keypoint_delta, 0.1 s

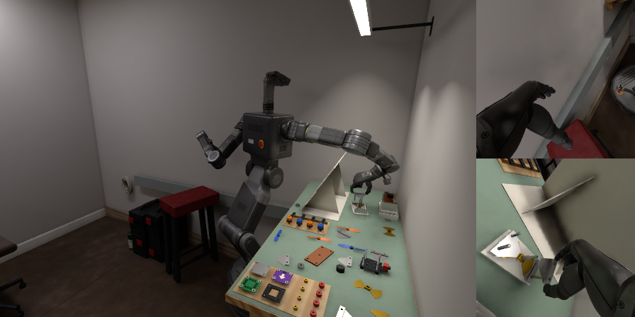R 655 526 1292, 12 91 39, -96 0 29, 37, tips 15 10 124, 15 81 125, 6 44 67, -10 42 59, -22 40 54. L -166 509 1873, 0 100 0, -84 0 -54, 96, tips 15 12 123, 21 -106 124, 4 -106 125, -13 -107 122, -28 -104 102. Base. Camera 1463, 0 25 97, 100 0 0

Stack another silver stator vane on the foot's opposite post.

R498501501486501504514501496t500506500i500495500m500500500r500500500l501500501 L500500500500500500500500500
